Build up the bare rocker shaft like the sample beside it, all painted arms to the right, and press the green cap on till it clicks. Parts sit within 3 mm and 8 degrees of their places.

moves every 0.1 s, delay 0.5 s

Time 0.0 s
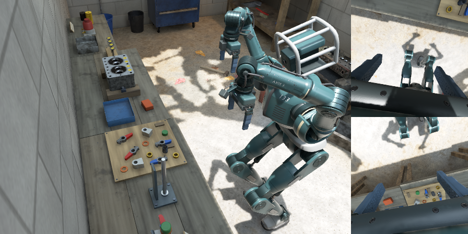C541 R560669539500600500528500404110e586639606 L558675454500600500472500596110e628642435

hold
B501501500
B504504500
B508509500
B513514500
B516518500
B520522500
B523526500
B526529500
B528531500
B531533500
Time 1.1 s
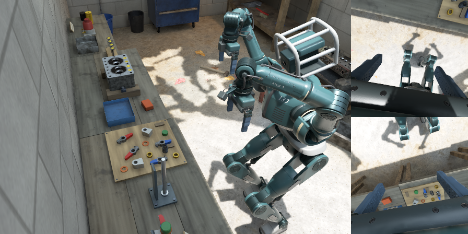C541 R558669534500600500528500404110e583639599 L555675449500600500472500596110e625642428

B533535500
B534537500
B534538500
B534538499
B533537499
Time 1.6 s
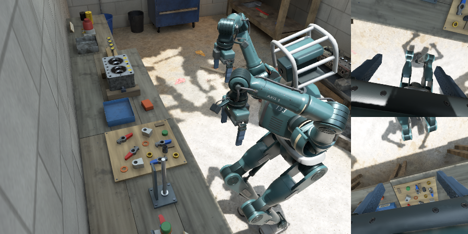C541 R549669516500600500528500404110e573639580 L547675430500600500472500596110e615642409

B533536500
B532534500
B530533500
B527531500
B525527500
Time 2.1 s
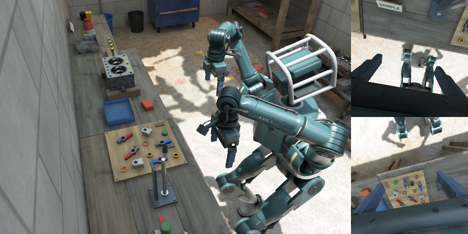C541 R537669491500600500528500404110e561639555 L535675406500600500472500596110e603642384

B522524500
B518520500
B515516500
B511512500
B507508500
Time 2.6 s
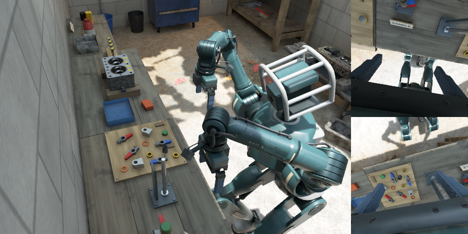C541 R526669469500600500528500404110e551639534 L524675384500600500472500596110e593642363

hold
hold
hold
hold
hold
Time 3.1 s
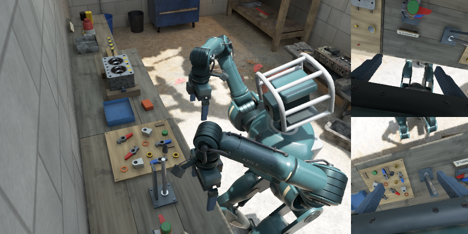C541 R521669458500600500528500404110e546639524 L518675372500600500472500596110e588642353

R493509505501506497460 L511500492e507506487
R486519511502513494460 L523500484e515513473
R480527514502519492460e481515511 L530501478e522516469
R477531517501522491460e478520514 L534501476e524517470
R474534519500523490468e482519515 L535500476e525519472
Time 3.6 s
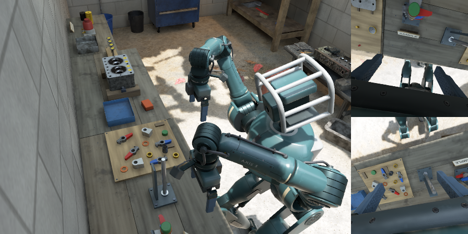C541 R521669458500600500528500404110e546639524 L518675372500600500472500596110e588642353

R474534519499524490500e486517515 L536499475
R474533519498524490500e483522517 L536500474
R474533519498523490500e482527519 L535500475e530513486
R473534519497523490500 L531500478e531506494
R473534518496523491500e488528520 L526500482e529501500
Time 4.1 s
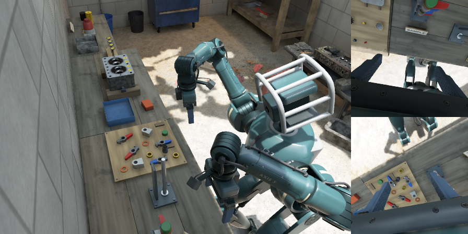C541 R511681464513599500498500400075e538646530 L532675362499600500472500596110e600650337

R473533519495523492500e489532522 L515500490e517500501
R473534519494523492500e491534522 L505500497e505499501
R472534519493524492500e495533522
R473534520493524493500e497534521
R473533520492523494500e499533520
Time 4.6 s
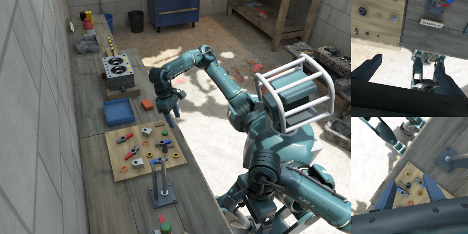C541 R497700475529595486455500411056e530660539 L550675349499600500472500596110e616656331

R472533519492523494500
R472533520491523495500
R472534520491524496500e507529517
R473534520490524497500
R474535520491522498500
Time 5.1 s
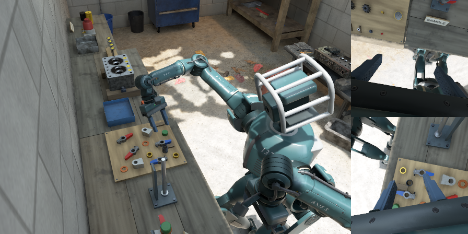C541 R482718485531586460421500439056e527678551 L553675347499600500472500596110e618656331

R479532515493517499500
R486528510495512500500
R493517505
R498506502499502500500
hold
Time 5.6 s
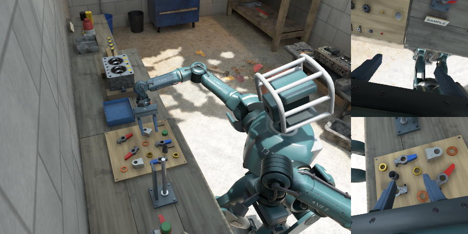C541 R467737497515575435402500478056e530692559 L553675347499600500472500596110e618656331

hold
R502510498
R502519496501500500493
R502523497
R501521498
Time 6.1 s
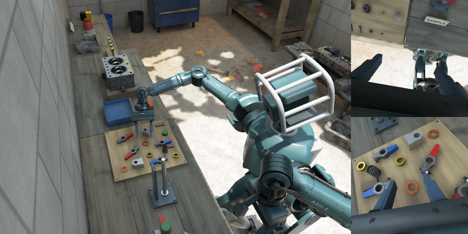C541 R462747501505570429400500493056e531696560 L553675347499600500472500596110e618656331

R500514499
hold
R500502500500500500500
R500502500500500500474
hold
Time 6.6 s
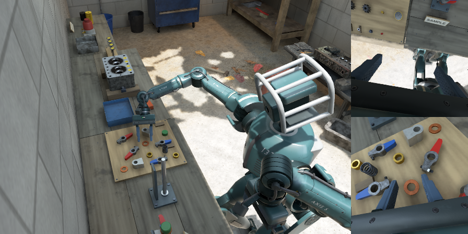C541 R462754499505571430400500493049e530699560 L553675347499600500472500596110e618656331

hold
hold
hold
hold
hold
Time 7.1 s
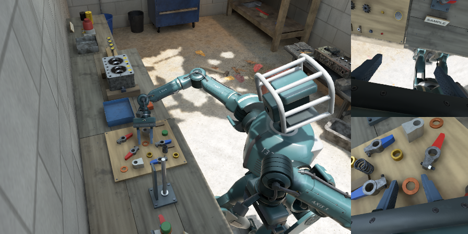C541 R462756499505571429400500493044e530699560 L553675347499600500472500596110e618656331

hold
R501486499
R502470497e506488503
R506460487500504500500
R511459476500509500500
R515463467500512500500
R517467462499513500500
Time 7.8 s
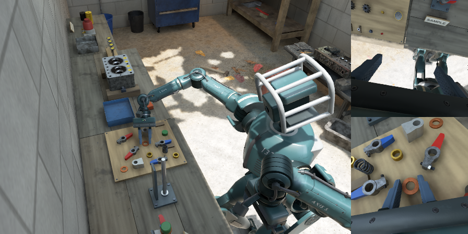C541 R462755499505571429400500493034e530698560 L553675347500600500472500596110e618656331

R518470461499513500500
R519470461500514499500e504487500
R519471461500514499500e502481497
R519471461500514500500e497484494
R518471461500514500500
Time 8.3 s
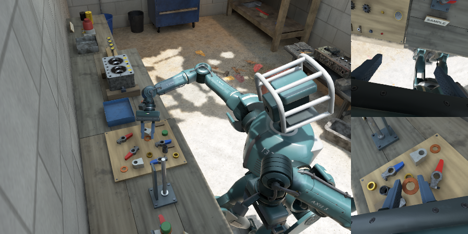C541 R468736488495571430400500507034e535694563 L553675347500600500472500596110e618656331

R518472461499514499500
R518471461499514499500
R518471462500515499500
R518471462500515500500e497455468
R518472462500514500500e500454464
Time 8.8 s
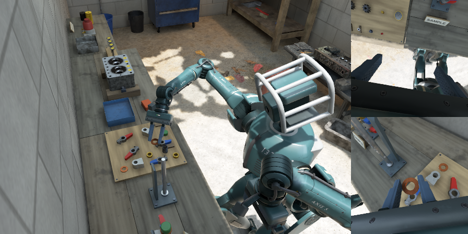C541 R478718464475571434406499535034e536684562 L553675347500600500472500596110e618655331

R516475467499512499500e503460466
R512480474499510499500e504469471
R506489486500506500500
R502496495
R500499500499500500500
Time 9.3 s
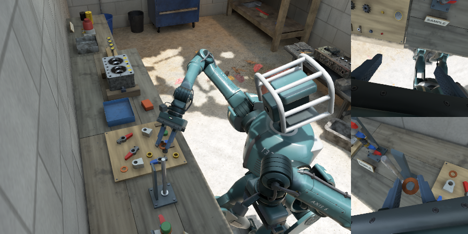C541 R488703443459571443419499558034e533663547 L553675347500600500472500596110e618656331

hold
R499501499
R496501492
R492501484
R490502480
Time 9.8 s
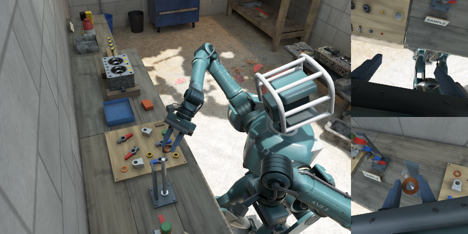C541 R492697436454571447424500566034e534654538 L553675347500600500472500596110e618656331

R491503481
R493504486
R495505491
R498507496
R499509500
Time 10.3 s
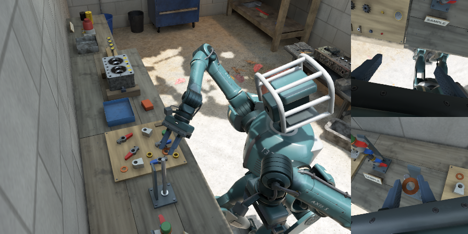C541 R489697431454571446424500565034e533653535 L553675347499600500472500596110e618656331

R500512501
R500515500
R500528500
R500540500e493504492
R500550500e485513492
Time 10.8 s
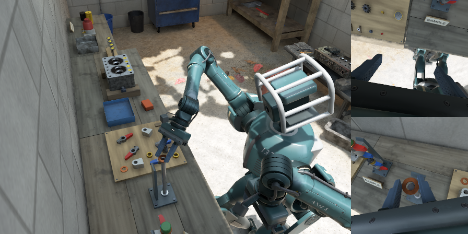C541 R487701426454571446424500565034e529653528 L553675347499600500472500596110e618656331

R500553500e477524494
R500555500
R500555500
R501554500e478533491
R501549500
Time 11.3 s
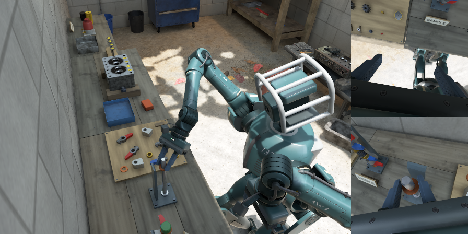C541 R487718426453570446424500565034e525656526 L553675347499600500472500596110e618656331

R501537500e485532497
R501523500e490528502
R501511500e495516503
Re499505501
hold
